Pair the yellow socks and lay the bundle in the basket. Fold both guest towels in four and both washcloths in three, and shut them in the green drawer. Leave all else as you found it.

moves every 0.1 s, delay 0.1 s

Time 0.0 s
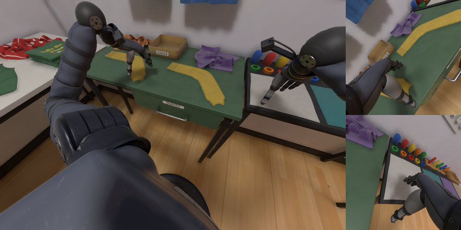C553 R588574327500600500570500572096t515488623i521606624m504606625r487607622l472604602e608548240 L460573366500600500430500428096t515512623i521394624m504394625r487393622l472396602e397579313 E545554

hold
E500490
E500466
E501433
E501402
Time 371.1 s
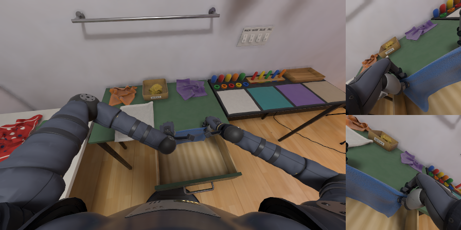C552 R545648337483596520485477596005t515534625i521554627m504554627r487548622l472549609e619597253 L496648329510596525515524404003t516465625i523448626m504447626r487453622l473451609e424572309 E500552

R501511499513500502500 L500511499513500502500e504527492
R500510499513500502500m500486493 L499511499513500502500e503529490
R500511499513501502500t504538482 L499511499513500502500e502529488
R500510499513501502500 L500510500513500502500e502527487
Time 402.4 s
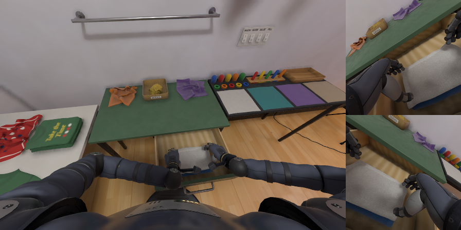C552 R550670303486599502485495599070t515504624i521589625m504589626r487590621l472592608e627583253 L503670295513599507516505401070t515496624i521411625m504411625r488410621l472408608e421617276 E500552

R500503500t500505500i500495500m500496500r500495500l501496501 L501503500t500495500i500505500m500504500r500505500l501504501
R500507500t500506500i500494500m500495500l500495501 L501508500499500500500i500506500m500505500r500506500l501505501
R500511499i500494500m500495500r500495500l500495500 L501512499t500495500i500506500m500505500l500505500e502501500
R500514498499500500500t500501500i500499500m500499500r500496500l500497500 L501513498t500499500i500501500m501500500r500503500l500503500e502501500
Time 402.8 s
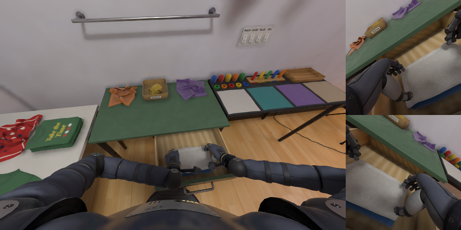C552 R550673302486599503485495599060t515509624i521583625m504585626r487585621l472586609e626585254 L504673295513599507516505401061t515491624i521417625m504415625r488416621l473414609e421618275 E500552

R500515498t500510500i500495500m500497499l500498500 L501514499t501490500i500505500m500502500
R500515498t500502500i500499500m500498500 L502516498t500497500i500501500m500503500l500501500
R500515498t500508500i500495500m500497500e495507504 L502516498499500500500t501491500i500506500
R500515498499500500500t500497500i500501500m500499500e495506504 L502514498t500503500i500499500
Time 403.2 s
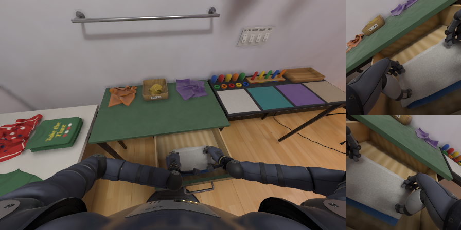C552 R550679302486599502485496599052t515514624i521581625m504583625r487582621l472584609e624588254 L504679294513599507516505401053t515486624i521419625m504417625r488417621l473416609e422619274 E500552

R500512499 L501511499t500503500
R500508499 L501508500
R500504499 L500505500
hold
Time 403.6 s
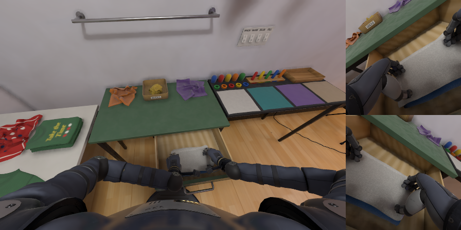C552 R550684301486599501485497599054t515513624i521581625m504582625r487582621l472584609e623590255 L505684294513599506516504401054t515488624i521419625m504418625r488417621l473416609e424620273 E500552

hold
hold
R500502500t500498500m499500500 L500501500
R500503500 L500502500
R500504500 L500503499
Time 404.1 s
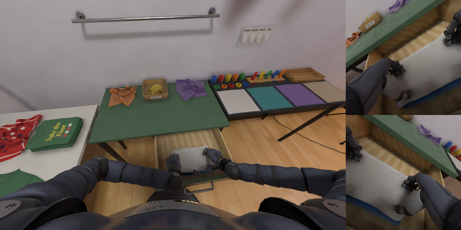C552 R550684301486599501485497599054t515512624i521581625m504582625r487582621l472584609e623590255 L505684294513599506516504401054t515488624i521419625m504418625r488417621l473416609e424620273 E500552

R500504500 L500504500
Rr500501500
Ri500501500 L500501500
Rt501498500m500501501 Lm500499500
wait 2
R499502503m501500500r501500501 L500501503t500501500
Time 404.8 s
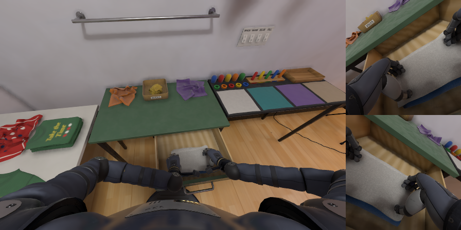C552 R550685301486599501485497599055t515512624i521582625m504582626r487583621l472584609e622591255 L505685294513599506516504401054t515488624i521419625m504418625r488417621l473416609e424620272 E500552

R498503507 L499502507
R498502511t500499500 L498502512
R498501515 L497501515e498495508
R497501517 L497500517
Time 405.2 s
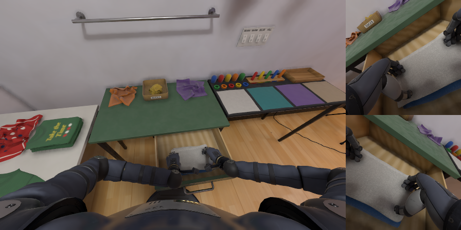C552 R549686305486599501485497599056t515510624i521581625m504581625r488582622l472584609e621592256 L504686298513599506516504401055t515488624i521419625m504419625r488417621l473416609e424620273 E500552

R498502517t500501500m500502500r499501500 L497501516
R498501515i500501501 L498501513i500499501m500498501
R499501511i500502501 L499500510
R500501507m499502501r500500499 L500500506i500498500
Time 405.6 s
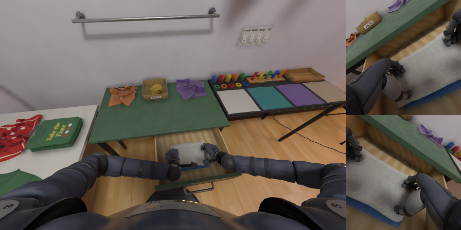C552 R548686311486599501485497599056t515511624i521581626m505581625r488582622l472584609e620592260 L503686304513599506516504401055t515488624i521419626m504419625r488417621l473416609e423618276 E500552

Rt499502500r500500499 L500501503
L500501501
hold
Li499499500
Ri500501499m500502500
hold
Li500499500
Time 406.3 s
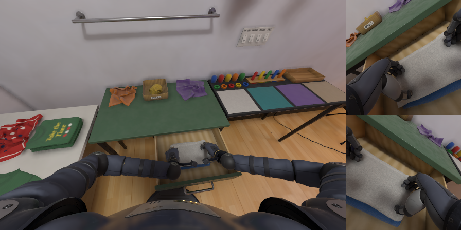C552 R548686312486599501485497599055t515512624i521582625m504582625r488582621l472584609e619592260 L503686305513599506516504401055t515488624i520418625m504418626r488417621l473416609e423617277 E500552

Rt499501501 Lm500498500
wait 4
Rt500501499 Li501500500
hold
Ri500501501 Lm500498500
hold
Rt499500500
hold
Li499500500
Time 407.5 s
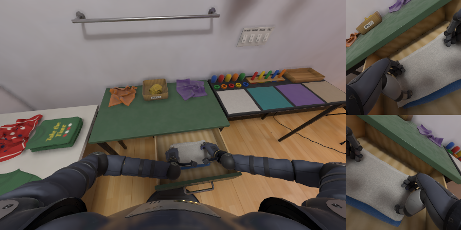C552 R548686312486599501485497599055t515512624i521582626m504582625r488582621l472584609e619592260 L503686305513599506516504401055t515488624i521418625m504418625r488417621l473416609e423617276 E500552

hold
hold
Ri500501499
Rm500501501 Lm500498501
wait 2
R500501504 L500501503
R499501508 L499501507
R498501513 L498501513i501500500
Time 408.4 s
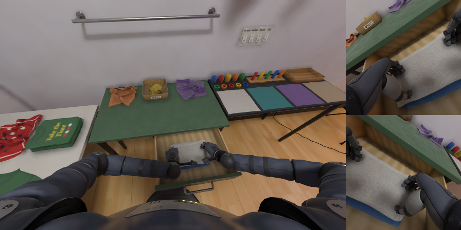C552 R548686313486599501485497599055t515512624i521582625m504582626r488582621l472584609e619593261 L503686306513599506515504401055t515488624i521418625m504418626r488417621l473416609e423617277 E500552

R498501517t501500500m500502500 L497501516
R498501518e494499513 L497500517m500498500e499494509
R497501519 L497500518
R497501519t500501500i500500501 L497501518
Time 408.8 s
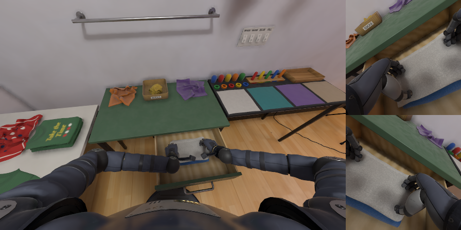C552 R547686319486599501485497599055t515511624i521582625m504582625r488582621l472584609e617593264 L502685312513599506516504401055t515488624i522418625m504418625r488417621l473416609e422616279 E500552

R498501518 L498501517
R498501518 L498500517i499499500
R497501518i500501500 L498500516
R498500514 L498501513
